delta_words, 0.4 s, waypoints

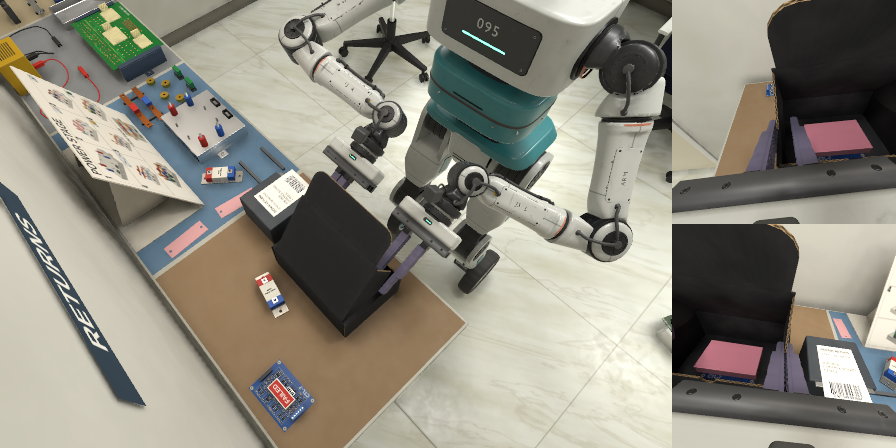R -81 781 467, -65 49 -58, -67 0 74, 2. L 56 781 312, -64 49 -59, -69 -2 73, 23. Base. Camera 888, -3 87 49, 100 4 0

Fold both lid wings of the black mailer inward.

R right 0 tipaway 0 close 2 L right 15 up 5 away 10 tipaway 0 open 3 B500500500
